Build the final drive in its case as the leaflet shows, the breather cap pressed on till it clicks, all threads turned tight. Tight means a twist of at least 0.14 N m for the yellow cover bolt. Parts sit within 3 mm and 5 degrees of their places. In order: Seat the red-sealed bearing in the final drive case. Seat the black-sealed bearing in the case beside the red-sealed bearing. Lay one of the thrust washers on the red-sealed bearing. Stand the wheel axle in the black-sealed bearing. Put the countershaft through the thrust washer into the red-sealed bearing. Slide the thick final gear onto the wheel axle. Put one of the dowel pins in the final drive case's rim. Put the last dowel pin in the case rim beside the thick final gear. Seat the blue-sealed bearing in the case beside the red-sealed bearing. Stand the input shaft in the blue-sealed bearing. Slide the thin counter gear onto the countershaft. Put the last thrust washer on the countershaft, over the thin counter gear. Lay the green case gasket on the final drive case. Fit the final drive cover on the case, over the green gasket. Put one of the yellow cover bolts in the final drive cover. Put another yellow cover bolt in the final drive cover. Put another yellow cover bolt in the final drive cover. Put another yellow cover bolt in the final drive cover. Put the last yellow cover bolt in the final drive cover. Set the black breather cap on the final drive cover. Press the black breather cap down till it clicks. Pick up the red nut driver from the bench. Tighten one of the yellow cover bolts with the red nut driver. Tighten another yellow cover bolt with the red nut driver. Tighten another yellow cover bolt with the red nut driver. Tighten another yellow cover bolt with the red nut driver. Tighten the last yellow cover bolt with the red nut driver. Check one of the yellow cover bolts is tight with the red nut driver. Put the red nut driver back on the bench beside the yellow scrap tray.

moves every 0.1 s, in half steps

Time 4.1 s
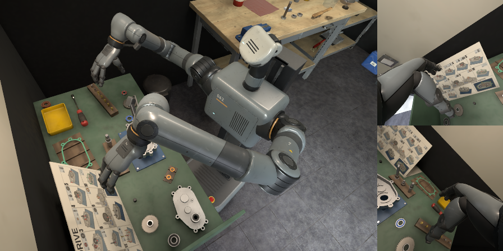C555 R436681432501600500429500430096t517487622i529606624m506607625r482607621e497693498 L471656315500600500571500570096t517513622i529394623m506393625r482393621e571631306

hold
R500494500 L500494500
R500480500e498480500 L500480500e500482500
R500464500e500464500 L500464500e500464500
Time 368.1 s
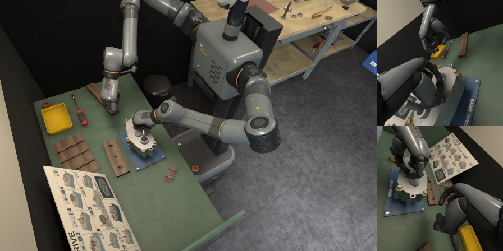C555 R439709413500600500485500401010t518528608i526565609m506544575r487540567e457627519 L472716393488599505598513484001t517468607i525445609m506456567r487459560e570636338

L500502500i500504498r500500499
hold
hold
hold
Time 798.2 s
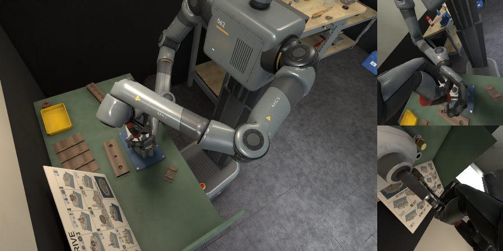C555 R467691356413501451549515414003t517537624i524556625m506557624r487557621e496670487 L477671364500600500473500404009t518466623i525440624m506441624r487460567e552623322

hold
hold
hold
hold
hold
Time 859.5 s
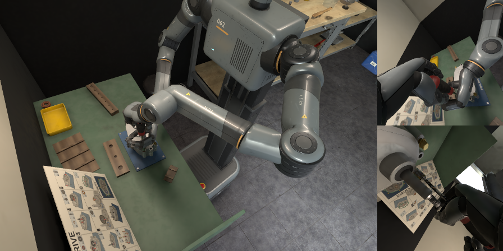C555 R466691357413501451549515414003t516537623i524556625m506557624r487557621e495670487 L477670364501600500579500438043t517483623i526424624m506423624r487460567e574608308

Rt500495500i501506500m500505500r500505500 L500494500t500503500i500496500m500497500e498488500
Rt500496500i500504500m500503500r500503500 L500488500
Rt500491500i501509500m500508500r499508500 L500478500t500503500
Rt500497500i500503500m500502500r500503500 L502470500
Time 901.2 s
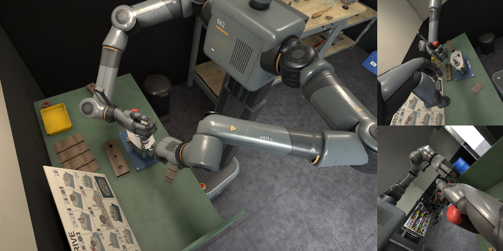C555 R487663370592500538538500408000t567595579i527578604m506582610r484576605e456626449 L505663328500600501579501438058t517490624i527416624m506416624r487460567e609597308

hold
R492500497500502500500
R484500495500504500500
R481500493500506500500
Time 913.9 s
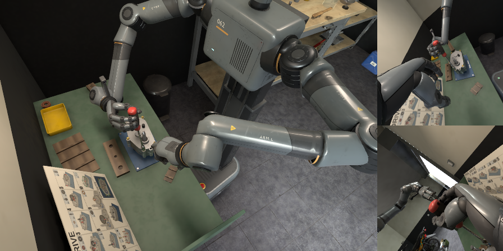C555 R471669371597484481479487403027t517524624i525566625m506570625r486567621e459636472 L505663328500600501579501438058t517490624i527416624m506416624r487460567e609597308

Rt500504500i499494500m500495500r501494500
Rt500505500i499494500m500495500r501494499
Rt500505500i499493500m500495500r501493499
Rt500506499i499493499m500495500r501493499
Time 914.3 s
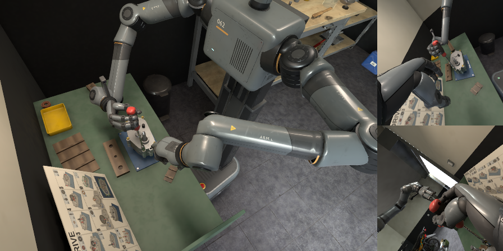C555 R471669371597484481479487403019t517527624i525561626m506564625r486561621e459636472 L505663328500600501579501438058t517490624i527416624m506416624r487460567e609597308

Rt500507499i499492499m500495500
Ri499491499m500495500r501494499
Rm500495500r501494499
Rt500507500m500495500r501494499
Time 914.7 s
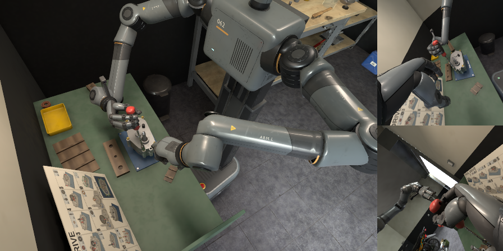C555 R471669371597484481479487403014t517527624i524558626m506558625r487557622e459636472 L505663328500600501579501438058t517490624i527416624m506416624r487460567e609597308

Rt500504499m500495500
R500500502m500494500
Rt501512497i499491497m500498499r500494499
Rt502518496i499489496m500498498
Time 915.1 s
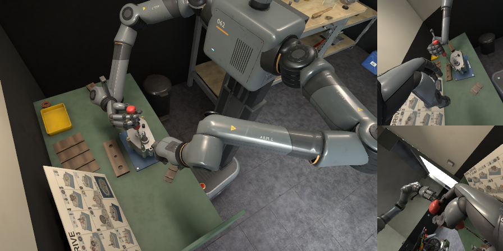C555 R471669371597483481479487403013t516525624i524556626m506553625r487555622e459636472 L505663328500600501579501438058t517490624i527416624m506416624r487460567e609597308

Rt502521495i499487495
Rm500498498
Ri499489496r500498498
Ri499489496
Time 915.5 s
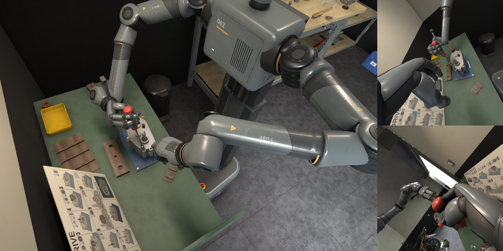C555 R471669371597483481479487403000t517535622i524553625m506551623r487552622e459636472 L505663328500600501579501438058t517490624i527416624m506416624r487460567e609597308

Ri499489497r500496499
R500500500
Ri499488496r500498500
hold
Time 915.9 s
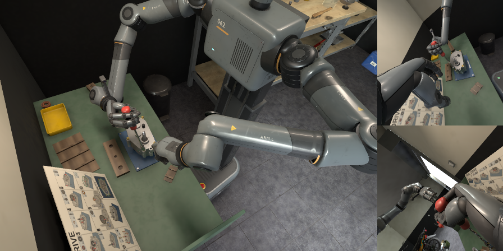C555 R471668371597484481479486403000t516535622i524550625m506551623r487549621e459636472 L505663328500600501579501438058t517490624i527416624m506416624r487460567e609597308

Rr500501500 L498500500
Ri499493497r500498500
hold
Rt501509498i500496498
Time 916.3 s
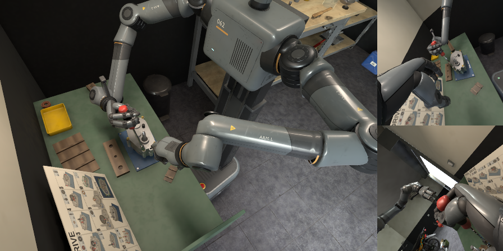C555 R471669371597484481479487403000t517536622i523546623m506551623r487548621e459636472 L505663328500600501579501438058t517490624i527416624m506416624r487460567e609597308

Rt501511497r500501500
hold
hold
hold
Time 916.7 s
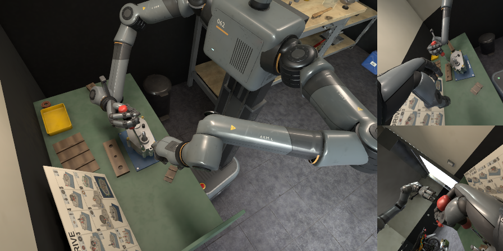C555 R471669371597484481479487403000t516537622i523546623m506551623r487549621e459636472 L505663328500600501579501438058t517490624i527416624m506416624r487460567e609597308

hold
Ri500495498r500499500
Ri500497498r500503500
Rr500501500
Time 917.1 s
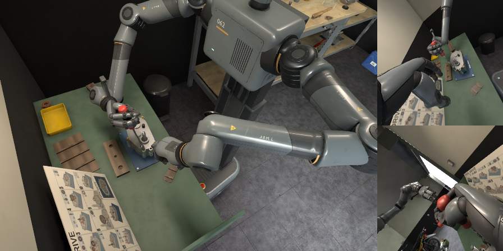C555 R471669371597484481479487403000t516537622i523547624m506551623r487550621e459636472 L505663328500600501579501438058t517490624i527416624m506416624r487460567e609597308

hold
hold
Rt501509498
Ri500498498r500501500
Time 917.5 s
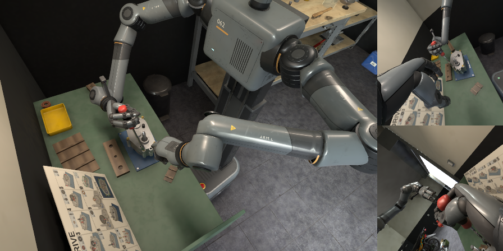C555 R471669371597484481479487403000t516537622i523547624m506551623r487550621e459636472 L505663328500600501579501438058t517490624i527416624m506416624r487460567e609597308

Rt502510497i500496498r500499500
Ri500494498m500499500r500497500
hold
Ri500497498r500502499
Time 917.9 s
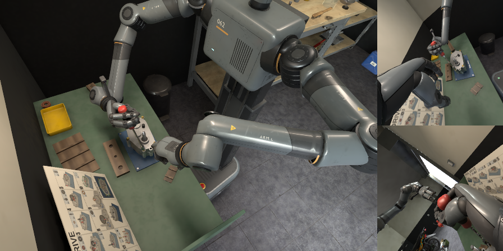C555 R471669371597484481479487403000t517538622i524548624m506550623r487548621e459636472 L505663328500600501579501438058t517490624i527416624m506416624r487460567e609597308

hold
hold
hold
hold
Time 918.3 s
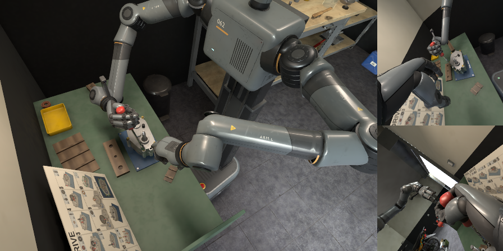C555 R471669371597484481479487403000t519545620i524554625m506550623r487551621e459636472 L505663328500600501579501438058t517490624i527416624m506416624r487460567e609597308

Rt499502500
hold
hold
hold
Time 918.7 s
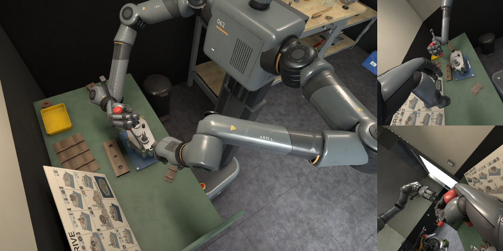C555 R471669371597484481479487403000t519545620i524554626m506550623r487551621e459636472 L505663328500600501579501438058t517490624i527416624m506416624r487460567e609597308

hold
hold
hold
Rt499500500i499490496m500501500
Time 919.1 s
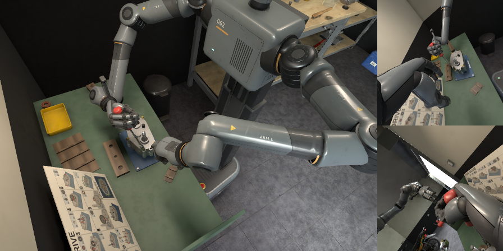C555 R471669371597484481479487403000t519545620i524554625m506550623r487551621e459636472 L505663328500600501579501438058t517490624i527416624m506416624r487460567e609597308

Rt499495501i500494498m500502501
Rt499499500i499492497m500501501
Rt499503499i499491497m500499500
Rm500499499
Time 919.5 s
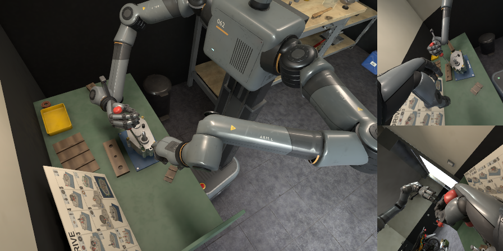C555 R471669371597484481479487403000t518543621i524552625m506550623r487551621e459636472 L505663328500600501579501438058t517490624i527416624m506416624r487460567e609597308

Rt500504498
Ri499492497m500501500
Rt499501499
hold
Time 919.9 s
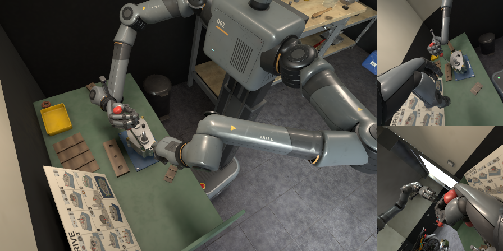C555 R471669371597484481479487403000t518544619i524554626m506550623r487551621e459636472 L505663328500600501579501438058t517490624i527416624m506416624r487460567e609597308

Rt499500500i499492497
Rt498491504i500499500m500501502
hold
Rt498493503m500501501
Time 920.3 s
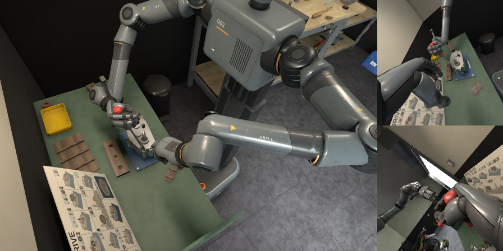C555 R471669371597484481479487403000t517536623i524553626m506551625r487551621e459636472 L505663328500600501579501438058t517490624i527416624m506416624r487460567e609597308

Rt499500501
hold
Rt500503500i500499499
Rt500504500
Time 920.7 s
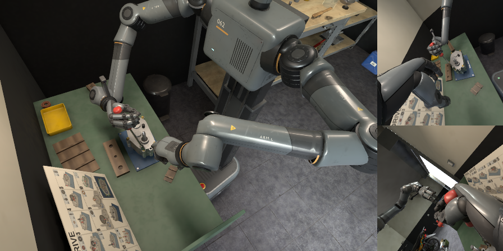C555 R471669371597484481479487403000t516536623i524552625m506551625r487551621e459636472 L505663328500600501579501438058t517490624i527416624m506416624r487460567e609597308

Rt500504500
Rt500504500
Ri500499500
Rt501506498i500496499m500498499
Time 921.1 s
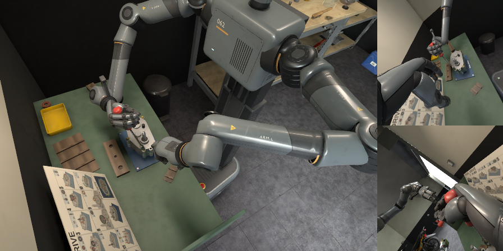C555 R471669371597484481479487403000t517538624i524552625m506551625r487551621e459636472 L505663328500600501579501438058t517490624i527416624m506416624r487460567e609597308

Rt501511496i499493497m500497498
Rt501513495i499492497m500496498
hold
hold
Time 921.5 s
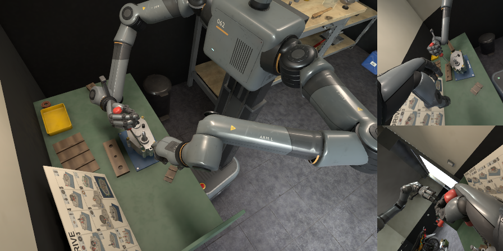C555 R471669371597484481479487403000t519548620i524557626m506546622r487551621e459636472 L505663328500600501579501438058t517490624i527416624m506416624r487460567e609597308

Rt499501500i499489497m500502501
Rt499500500i499489496
Rt498498500i499490496
Rt499501499i499489496
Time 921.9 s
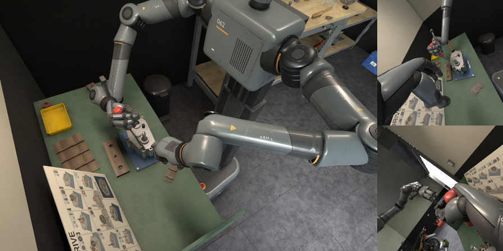C555 R471669371597484481479487403000t518544621i524555626m506545623r487551621e459636472 L505663328500600501579501438058t517490624i527416624m506416624r487460567e609597308

Rt499505498i499490496m500502500
Ri499490496
Rt500507498
hold
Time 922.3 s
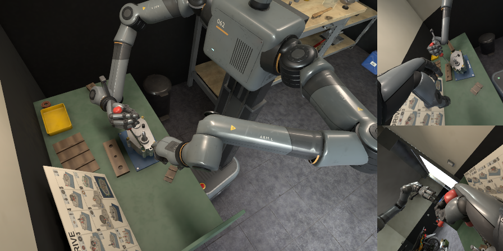C555 R471669371597484481479487403000t518545621i524554626m506543622r487551621e459636472 L505663328500600501579501438058t517490624i527416624m506416624r487460567e609597308

Ri499490496
Ri499490496
Rt500507498i499490496
Ri499490496
